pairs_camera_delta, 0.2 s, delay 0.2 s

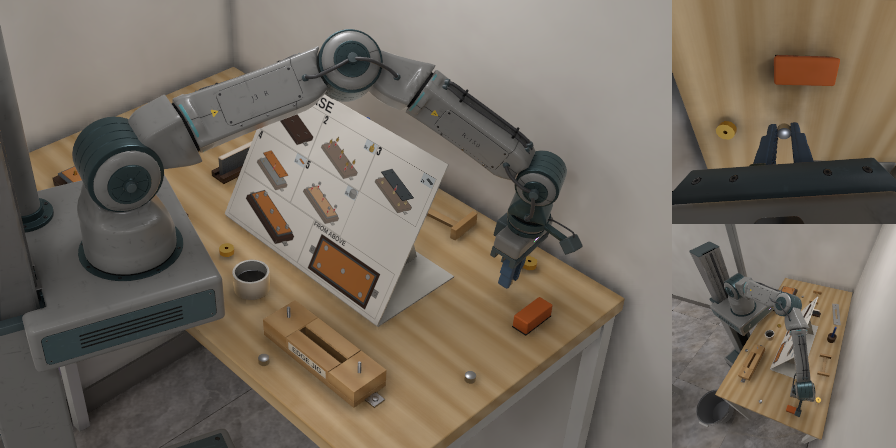R 300 90 1766, -11 73 68, -64 47 -60, 17. Base. Camera 1202, 0 -79 -62

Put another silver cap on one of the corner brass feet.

position x=-28 y=-90 z=-29 rotation rx=+0.1 ry=-5.7 rz=-4.0 grip=-17 | base forward=+0 left=+0 turn_left=+0.0
